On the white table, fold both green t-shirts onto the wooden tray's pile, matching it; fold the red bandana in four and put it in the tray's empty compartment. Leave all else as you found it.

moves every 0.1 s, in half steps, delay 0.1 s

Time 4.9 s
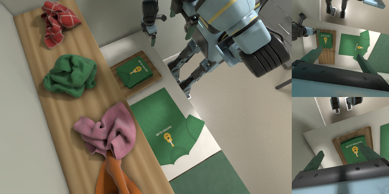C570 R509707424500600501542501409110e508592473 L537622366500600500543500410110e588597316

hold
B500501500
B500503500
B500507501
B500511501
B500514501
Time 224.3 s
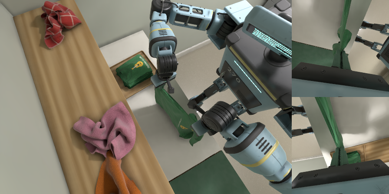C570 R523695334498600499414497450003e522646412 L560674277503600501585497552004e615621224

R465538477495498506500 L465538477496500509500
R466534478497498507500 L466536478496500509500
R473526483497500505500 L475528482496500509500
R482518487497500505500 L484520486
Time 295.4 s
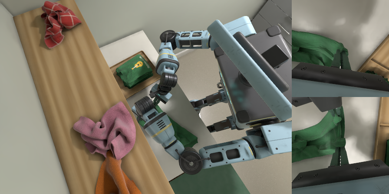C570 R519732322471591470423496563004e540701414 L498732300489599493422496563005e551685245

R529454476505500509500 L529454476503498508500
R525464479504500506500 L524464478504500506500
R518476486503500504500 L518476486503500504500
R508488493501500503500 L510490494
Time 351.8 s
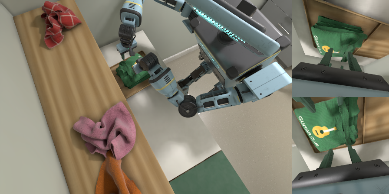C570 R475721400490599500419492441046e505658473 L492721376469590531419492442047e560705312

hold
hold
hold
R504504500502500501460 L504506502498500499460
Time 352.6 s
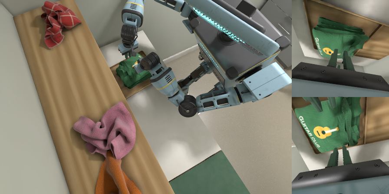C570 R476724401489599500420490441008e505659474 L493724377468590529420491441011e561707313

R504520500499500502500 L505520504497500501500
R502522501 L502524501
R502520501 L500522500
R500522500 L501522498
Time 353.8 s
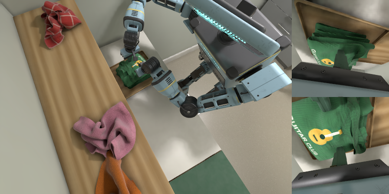C570 R477735401488599499420490441000e505664474 L494735378468590528420490442000e565713313

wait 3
R500502500 L500502500
L497504501
R500504500
L499502502
R500502500 L499502502
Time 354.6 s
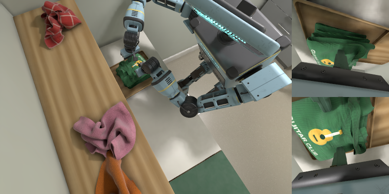C570 R477735401488599499420490441000e505664474 L494736378468590528420490442000e565713314

R500502500 L499504502
R500504500
L500504500
R498502499 L498504499
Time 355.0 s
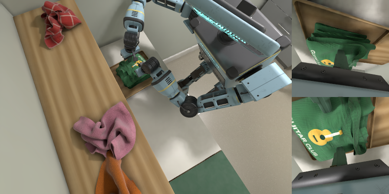C570 R477736401488599499420490441000e504664474 L494736378468590528420490442000e565713314

R498502499 L497504501
R500504500
R499504502 L499502502
hold
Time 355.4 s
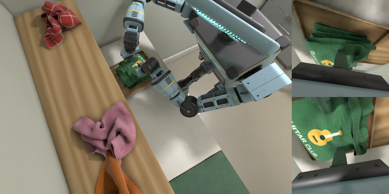C570 R477736401488599499420490441000e504664473 L493737378468590528420490442000e565714314

R500502500 L499504502
R500504500
hold
hold
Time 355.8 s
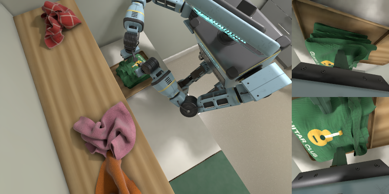C570 R477737401488599499420490441000e504665473 L493737378468590528420490442000e565714314

hold
R500502500 L500502500
R500506500 L500506500
R500510500 L500510500
R500510500 L498510499
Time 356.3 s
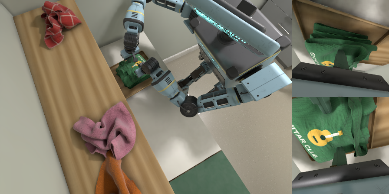C570 R477738401488599499420490441000e504665473 L493738379468590528420489442000e565714314

R500510500 L498510499
R500510500 L500510500
R500510500 L500510500
R498510499 L500510500
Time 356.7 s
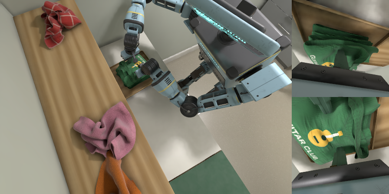C570 R477740401488599499420490441000e504666473 L493740379468590528420489442000e566715314

R498508499 L500510500
hold
R500500500 L500500500
L500498500
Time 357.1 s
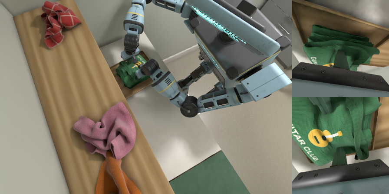C570 R477741401488599499420490441000e504666473 L493741379468590528420489442000e566715314

hold
hold
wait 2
R491500496500500500540 L492500494499500502540
R483498490499500502540 L484498488499500502540
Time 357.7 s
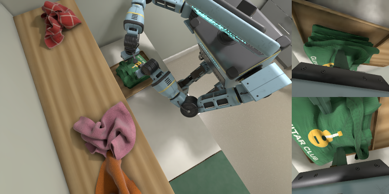C570 R477741401488599499420490441000e504666473 L493741378468590528420489442000e566715314

R481498484499500502540 L479498484499500502540
R483500485499500502540 L480498486499500502540
R482500487497500501540 L482498487499500502540
R482498487497500501540 L481498489499500502540
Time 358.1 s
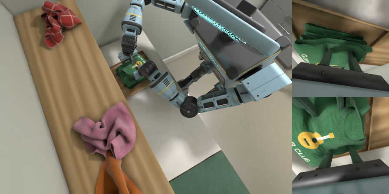C570 R473740398487599499420488441056e503666470 L489740375466590527420488442054e565714314

R482498487499500502540 L480498486499500502540
R482498487499500502500 L480498486498500504528
R480498486498500504500 L482498487
R482498487 L484498488497500501500
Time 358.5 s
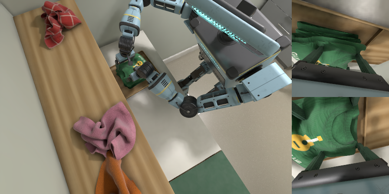C570 R469739395486599498420487442104e501666467 L485740372465590527420486442103e564712313

R488500492 L488498492
hold
hold
R498500499
hold
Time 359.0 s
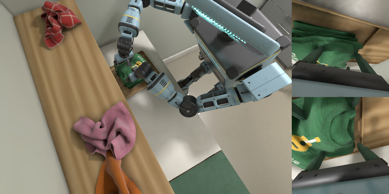C570 R467739394485599497420486442104e501666466 L483739371465590526420486442103e563710313

hold
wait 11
R500478500 L500478500
R501454503 L501452498
R505430504 L509430495499502502500
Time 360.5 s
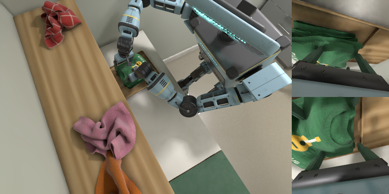C570 R467737394485599497420486442104e501666466 L483738371465590526420486442103e562710313

R511418505498504499500e508466515 L520424490498506499500
R517424506498512499500e508464515 L540430477493516497500
R526440506497518496500 L556444466487526494500
R529456505497520496500 L563460461486532493500
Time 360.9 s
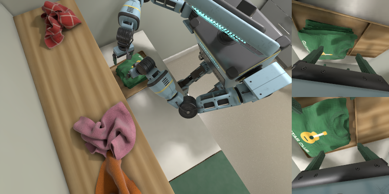C570 R469722395485599496418485445104e503659469 L488723368467591526417485447103e560704310

R527464504497520496500 L561468460486532493500
R525474503497522496500 L561478460486532493500
R523478502497522496500 L558482461486534493500e510478451
R521478499495522497500 L554486459486534493500e508462440
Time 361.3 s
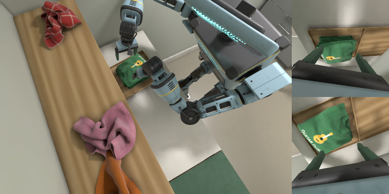C570 R475714395486599497410486459104e504657471 L501715360476595522406484469103e561702301

R516478499495522497500 L551488458487534494500e508452435
R514480498495522497500 L548492459487536494500e509456438
R511478496494522499500 L544492459487536494500e510456445
R508478497494524499500 L539496459487534494500e514458451
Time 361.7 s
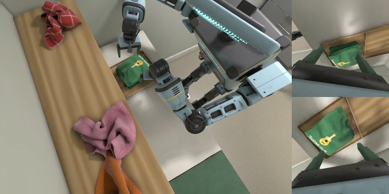C570 R479709395487599495404486475104e505655473 L512712351485597517401486495103e563693288

R504476495494524499500 L532496460489534495500e513458458
R502474492493524501500 L533498458491534496500e519462454
R502474492491524500500 L535498454490536498500e522462453
R502472492490524502500 L533494454492536498500e527462453
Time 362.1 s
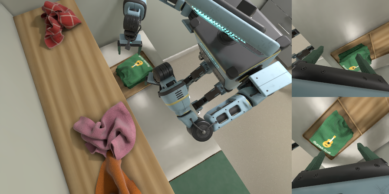C570 R480704394486599492401485493104e506653473 L519712342492599512403490521103e566685277

R501474494489526504500 L533496454492534498500e528460454
R499470493489526506500 L535496450494534499500e534454452
R499470493489526506500 L535498448495536497500e537464453
R500470491487526505500 L536496446495536497500
